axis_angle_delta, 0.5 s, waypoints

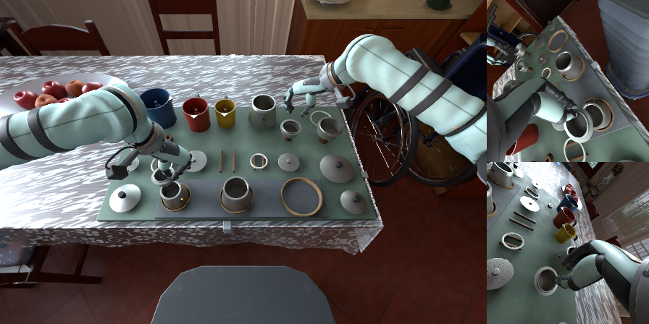R 569 -146 908, 0 0 -100, 49 87 0, 21, tips 13 22 105, 18 56 105, 3 56 105. L 380 162 889, -8 32 -95, -24 92 33, 0, tips 12 -32 104, 18 -41 105, 3 -43 104. Head 0 49. Camera 153 0 1320, 52 0 -85, 0 -100 0

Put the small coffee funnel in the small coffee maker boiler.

right position: 0.0 0.0 0.0; gripper: 2.2; thumb: 0.0 0.0 0.0; index: 0.0 0.0 0.0; middle: 0.0 0.0 0.0
left position: -0.6 -0.2 -0.6; rotation: 0.01 0.42 0.91 1.0; gripper: 0.0; thumb: 0.5 -1.6 -0.6; index: -0.1 0.8 -0.3; middle: 0.0 0.3 -0.2
